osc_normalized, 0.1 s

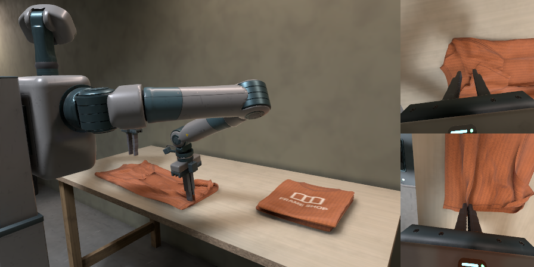R 461 -210 29, 14 0 -99, 99 -1 14, 5. L 607 336 101, 0 0 -100, -1 -100 0, 34. Base. Camera -356 -938 503, 76 62 -19, 63 -78 -3

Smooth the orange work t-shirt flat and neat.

[0.000, 0.000, 0.000, 0.000, 0.000, 0.000, 0.91, 0.000, 0.000, 0.000, 0.000, 0.000, 0.000, 0.47, 0.000, 0.000, 0.000]
